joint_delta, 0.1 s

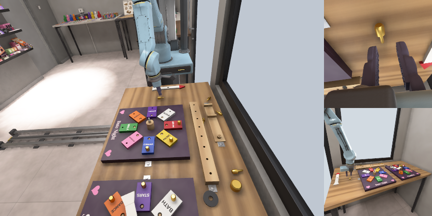R joints 9 40 4 121 6 27 63, 478 -15 27, -6 14 -99, -100 -5 5, 24. Torso joints 511. Base. Camera 1169 35 471, -78 -6 -62, 1 99 -10

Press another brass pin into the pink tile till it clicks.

R620521583485593554335500 T498
